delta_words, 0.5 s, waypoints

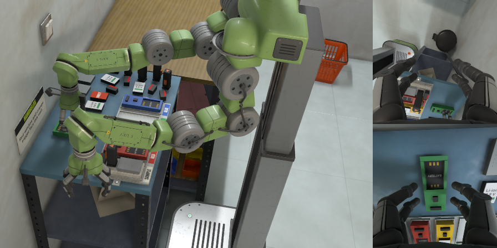R -313 1167 1262, 1 100 1, 15 -1 99, 68, tips 18 -42 147, 18 42 147, -18 42 147, -18 -42 147. L -194 1063 868, 0 100 0, -99 0 -13, 76, tips 18 46 146, 18 -46 147, -18 -46 147, -18 46 147. Base. Camera 1226, 6 67 74, 100 -9 0

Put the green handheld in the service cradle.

R left 1 down 35 away 1 tipnear 1 ccw 1 tipleft 1t500502500i500499500m500499500r500501500 L right 1 up 1 away 2 tipaway 0 open 1i500499500m500499500r500500500 B500500500
